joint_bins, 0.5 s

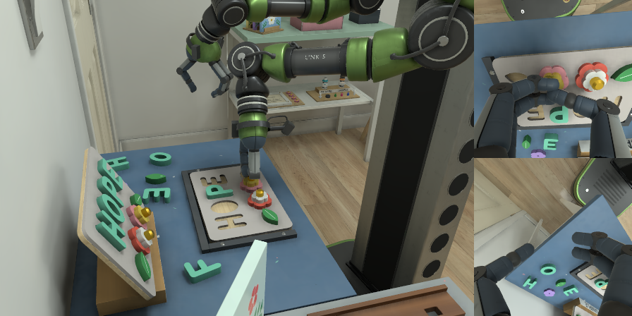R joints 3 -21 115 -30 -67 -130, 373 -288 881, 0 0 -100, -66 75 0, 50, tips 0 -34 131, 12 33 132, -12 33 132. L joints -46 4 77 -35 -99 -63, 380 3 794, 1 -1 -100, 33 94 -1, 0, tips 0 1 122, 12 -1 125, -12 -2 127. Torso joints 739. Base. Camera 709 667 1268, -35 -79 -50, -91 41 0

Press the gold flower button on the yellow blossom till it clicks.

128 127 129 128 128 128 101 128 128 128 128 128 128 128 128 128 128 124 146 127 116 120 0 128 128 128 128 128 128 128 128 128 129 128 128 128
